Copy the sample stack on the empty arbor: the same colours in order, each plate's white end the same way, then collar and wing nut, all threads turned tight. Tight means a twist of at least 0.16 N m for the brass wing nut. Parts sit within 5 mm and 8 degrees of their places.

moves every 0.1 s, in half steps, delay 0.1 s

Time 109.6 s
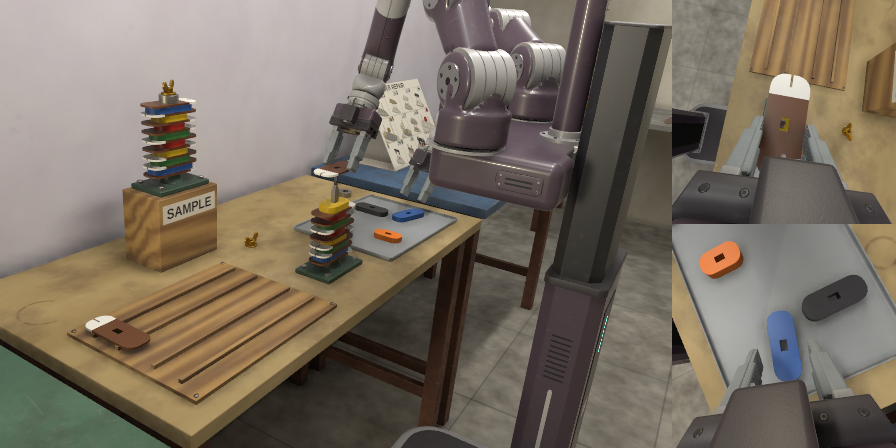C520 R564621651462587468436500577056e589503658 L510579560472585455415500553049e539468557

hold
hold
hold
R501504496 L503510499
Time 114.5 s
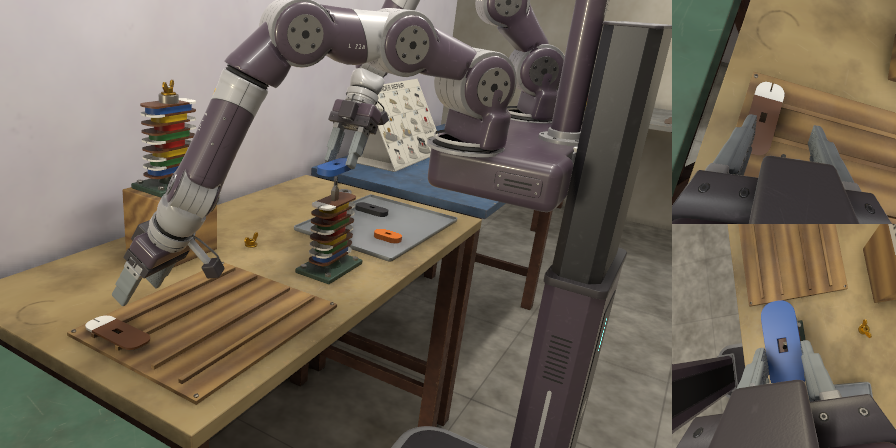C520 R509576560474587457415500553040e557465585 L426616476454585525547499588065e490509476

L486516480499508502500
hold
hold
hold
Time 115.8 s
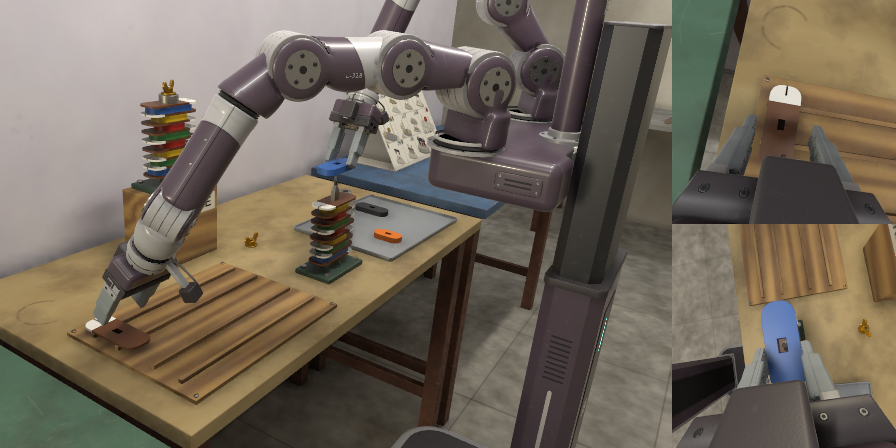C520 R510576560474587457415500553040e557465585 L423621472455585529554500584065e489518473

R504520501 L502510501
R504524501 L502520501
R504524501 L502526501
R502524501 L503526499
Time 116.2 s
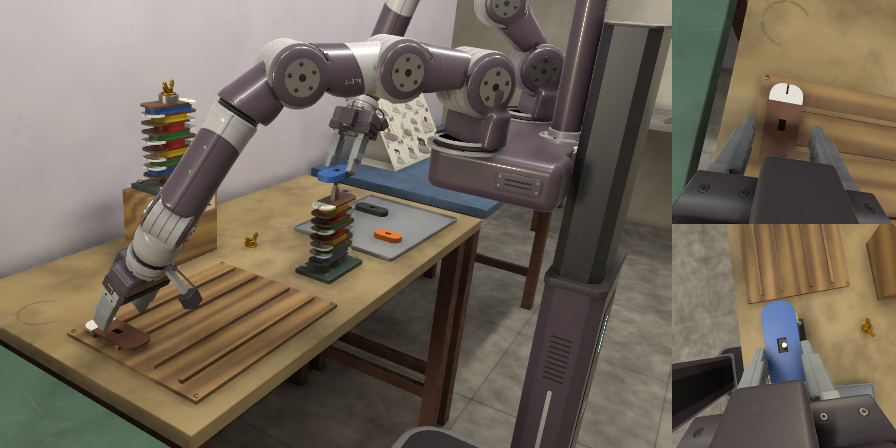C520 R510580561474587457415501553040e555468586 L423625472455585529554500584065e489521473

R504526501 L504522499
R504532501 L502518501
R504540501 L504516501
R504538501 L502512501
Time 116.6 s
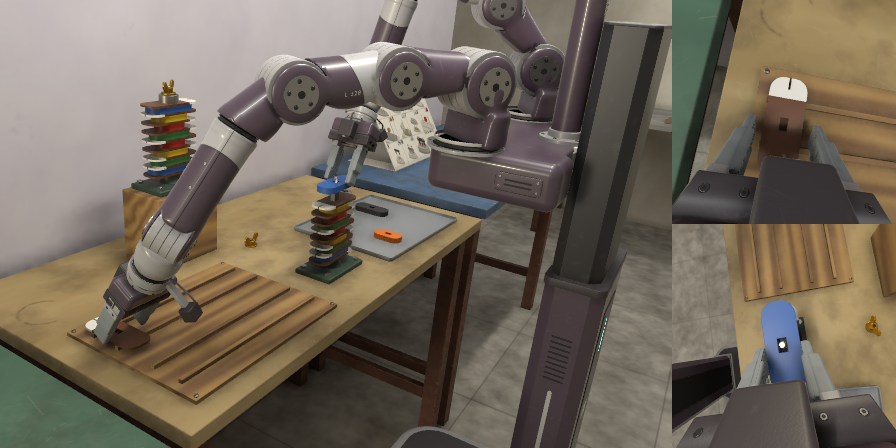C520 R510587561474587457415501553040e552472586 L422630472455585529554500584065e489526473

R504530499 L504512501
R504516499
hold
hold
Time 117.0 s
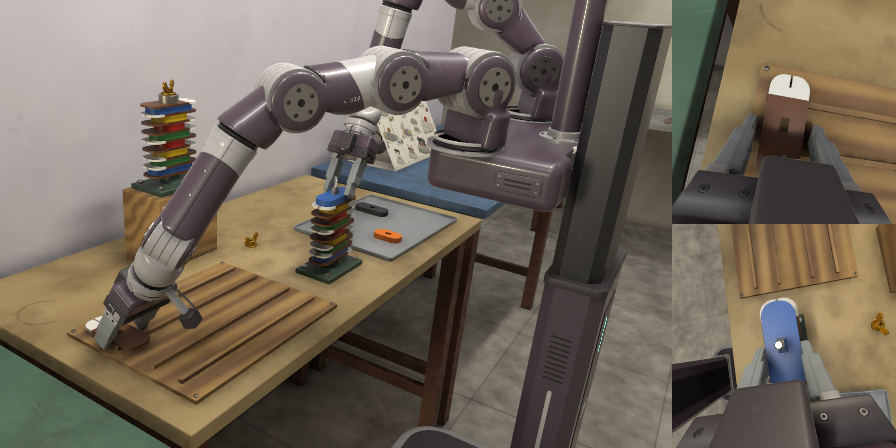C520 R510592561474587457415500553040e548477586 L422632472455585529554500584065e489529473

R504498501500500500516 L504496499500500500460
L503496499500500500460
L502498501500500500460
L503498503500500500490
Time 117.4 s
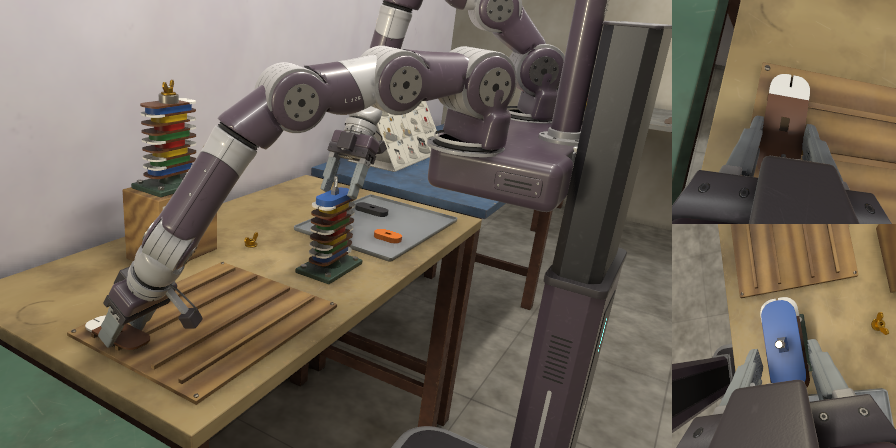C520 R510592561474587457415500553056e548477586 L422632471455585529553500584049e489529473

R504496501 L504494501500500500490
R507484509 L504478501500502500490
R513470524 L507458505500504500500
R520468552500506500500 L524436523500512500500
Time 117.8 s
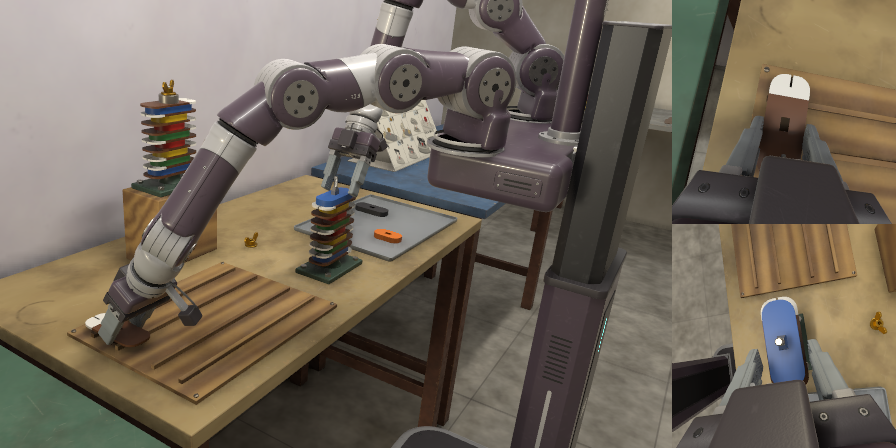C520 R510590562474587457415500553056e549476586 L422629472456585529554500584049e489528473

R521476578500512500500 L544424545500522500500
R517498595500518500500 L559422561500532500500
R510520603500524500500 L567428568501538498500
R506532608500526500500 L568432571501540498500
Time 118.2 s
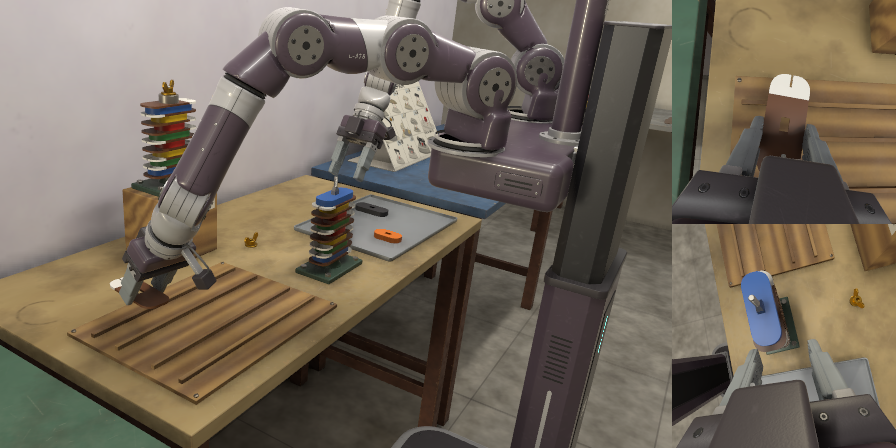C520 R513588578470586460421500561056e553472596 L431615481460585535567501574049e490510475

R505534608500526500500 L570432571501540498500
R506534608502528501500 L570432571501540498500
R506534608503528499500 L573432570503542499500
R506532608503528499500 L573432570503542499500
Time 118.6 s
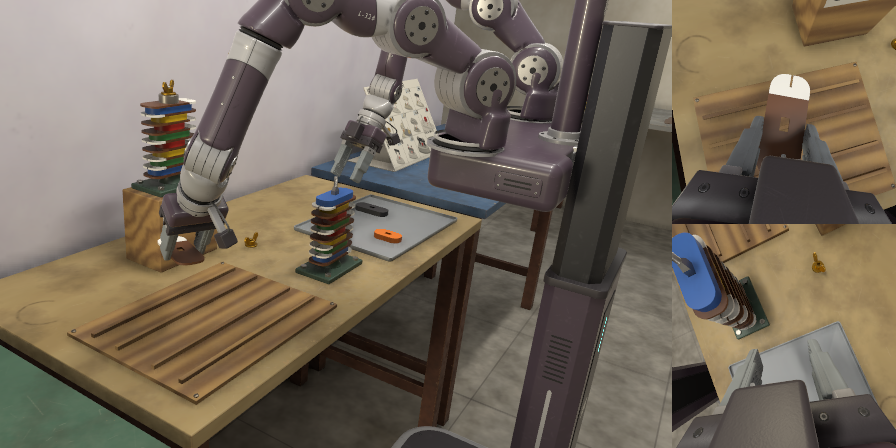C520 R514595601463586466434501575056e553478611 L445601495472585544585501553049e493493480

R506532610502526501500 L574432568501540498500
R506532610502526501500 L573434570501540498500
R505534612502528501500 L573436570501540498500
R506534610502528501500 L575444571503540499500
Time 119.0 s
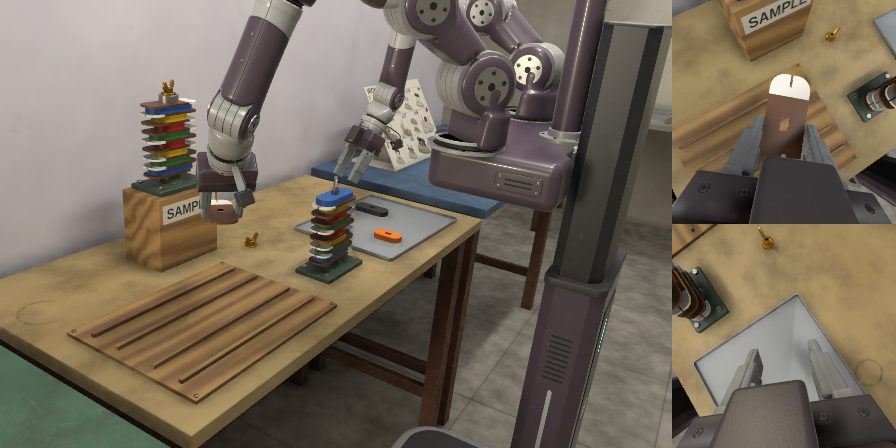C520 R515602624457587474449501586056e556485625 L459587509485585550596501527049e499478487

R506534610502528501500 L576452573503540499500
R506532610502528501500 L578460574501542498500
R506532610503528499500 L580468575501542498500
R506532610503528499500 L582478575501540498500
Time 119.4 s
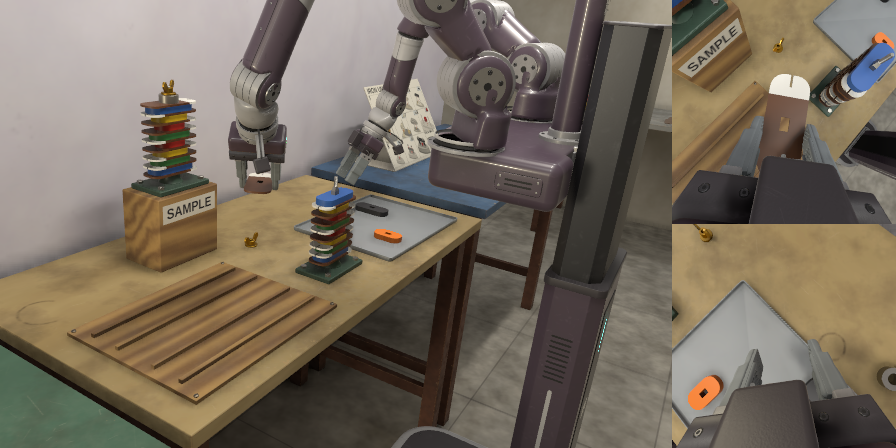C520 R516609646453587483466501594056e560494637 L475578525501585552600500498049e506468497

R506534610502528501500 L585486577501540498500
R508534611502528501500 L585494579503540499500
R506532610502528501500 L585502579503538499500
R505530606502526501500 L584506576501538498500
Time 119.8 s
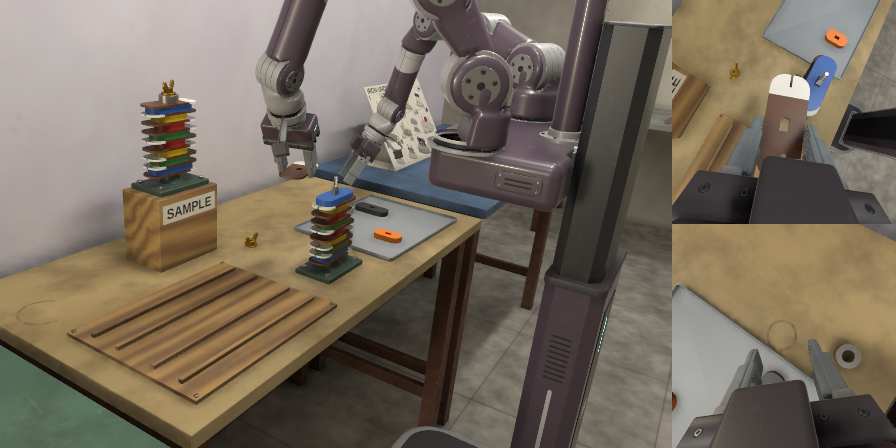C520 R517616670451587492485501599056e565504646 L492576541515585550596500471049e511464508

R507530602502524501500 L579508570500536500500
R506524580502520501500 L563506556502528501500
R504516554502516501500 L546504539503520499500
R501506526 L524502517
